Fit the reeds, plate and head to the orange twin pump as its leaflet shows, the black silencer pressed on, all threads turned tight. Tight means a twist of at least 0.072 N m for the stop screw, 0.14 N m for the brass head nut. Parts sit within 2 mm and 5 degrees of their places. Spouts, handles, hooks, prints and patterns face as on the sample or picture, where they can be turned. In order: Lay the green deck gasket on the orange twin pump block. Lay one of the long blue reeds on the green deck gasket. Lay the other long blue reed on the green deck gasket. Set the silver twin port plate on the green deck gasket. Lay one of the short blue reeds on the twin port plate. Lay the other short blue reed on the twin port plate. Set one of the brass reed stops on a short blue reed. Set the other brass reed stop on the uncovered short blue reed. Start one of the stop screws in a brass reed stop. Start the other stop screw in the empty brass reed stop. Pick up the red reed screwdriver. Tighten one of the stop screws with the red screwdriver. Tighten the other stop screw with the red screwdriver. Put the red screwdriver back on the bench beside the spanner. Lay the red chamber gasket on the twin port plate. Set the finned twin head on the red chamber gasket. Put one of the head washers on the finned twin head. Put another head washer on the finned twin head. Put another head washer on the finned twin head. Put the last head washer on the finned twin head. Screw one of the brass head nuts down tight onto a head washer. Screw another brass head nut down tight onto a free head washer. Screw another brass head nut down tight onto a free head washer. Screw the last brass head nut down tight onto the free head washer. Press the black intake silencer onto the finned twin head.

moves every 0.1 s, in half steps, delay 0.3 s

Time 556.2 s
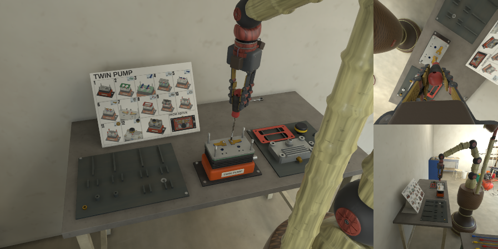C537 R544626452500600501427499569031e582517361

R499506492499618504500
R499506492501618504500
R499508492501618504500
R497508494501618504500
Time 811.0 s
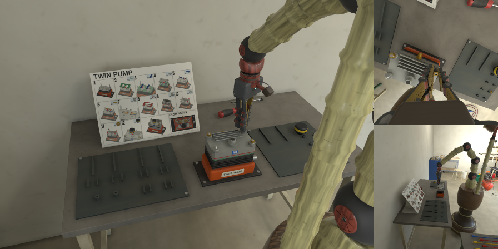C537 R553655459500600500583500556012e579524377

R509498494502616500500
R509498492502616500500
R507498493502616502500
R507498491500616502500
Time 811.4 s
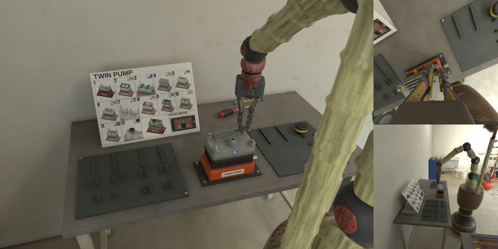C537 R554655459501600500596499472012e579524377

R505498491500614502500
R505498491500614500500
R503498491500616500500
R501498492500616500500
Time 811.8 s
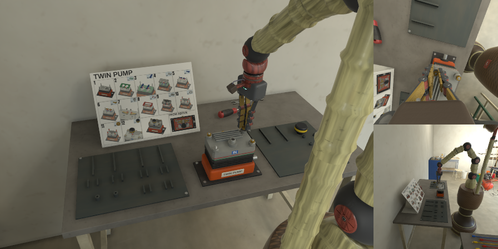C537 R555655458500600500541500409012e580524376

R499498492500616502500
R499498494502608502510
R499498496500566500500
R502498498500512500500
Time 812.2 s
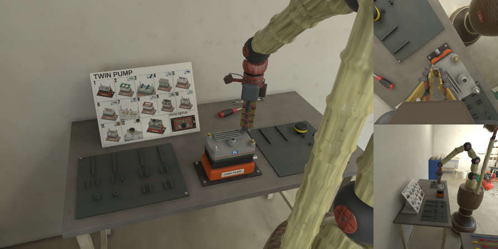C537 R555655457501600500457500410012e580524376

R504496499500452500500
R506496501500408500500
R507496505500388500500
R505496505500384500500
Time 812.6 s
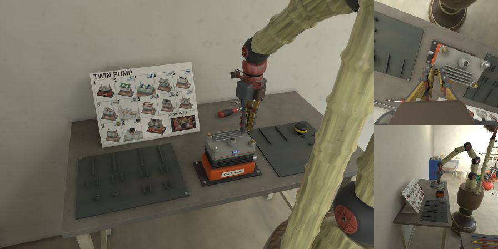C537 R555655456501600500419501441012e580523375

R503496506500382500500
R501496504500382498500
R499496504500384498500
R498496502498384500500
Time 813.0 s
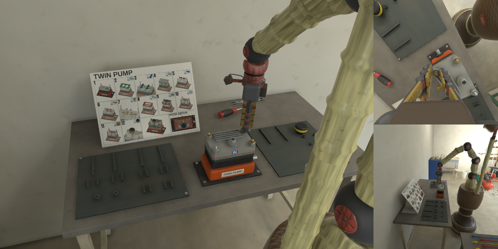C537 R556655457501600500484500401022e580524376

R498496502498384500500
R498498502500384500500
R496498501500384500500
R496496499500384498500
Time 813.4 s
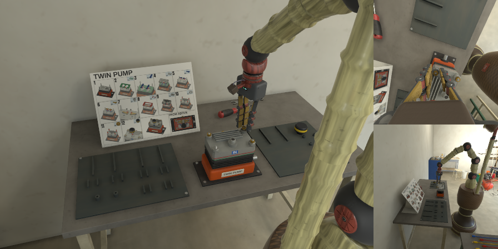C537 R555655459501600500557500418022e580524377

R496496499500382498500
R497496496500382500500
R497496494500384500500
R499496494500384500500
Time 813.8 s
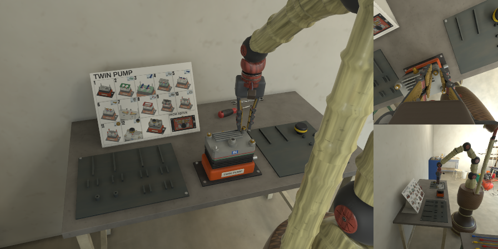C537 R554655459501600500600499491022e579524377

R499498494498384500500
R499498494498384498500
R501496492500384498500
R503496491500384500500
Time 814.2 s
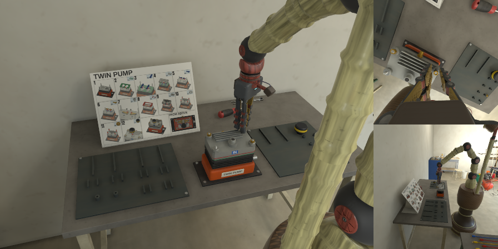C537 R553655458501600500563499578022e579524377

R505496491500384500500
R505496493500384500485
R505496493500384500500
R505498495500394500500
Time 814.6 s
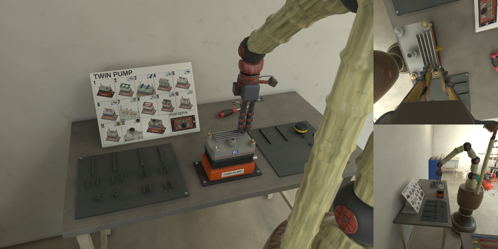C537 R552655458501600500492500600022e579524376

R506498497500434500500
R504496497
hold
hold
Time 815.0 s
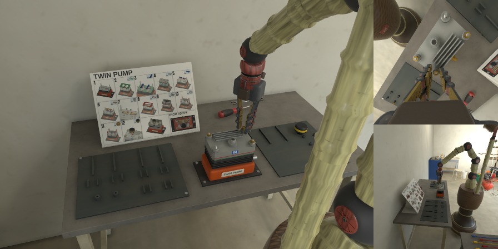C537 R553655456501600500414500551021e579523375

hold
hold
R500496498500548500500
R498496500500596500500
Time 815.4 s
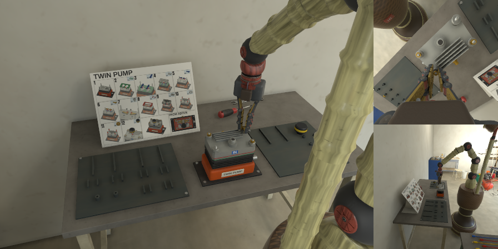C537 R553655456500600500409500542012e579523375

R498496502500616500500
R500496502500618502500
R501496504500618502500
R503496504500616502500
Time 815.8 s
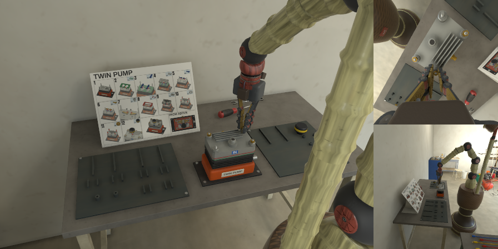C537 R553655457501600500429500570012e579523375

R505496503502616500500
R505496503502616500500
R507496503500616500500
R506496501500616502500
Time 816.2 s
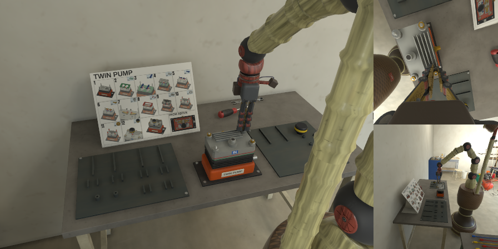C537 R552655458500600500509500600012e579524376

R508496501502616502500
R508496499502618500500
R510496498500618500500
R510496496500616502500
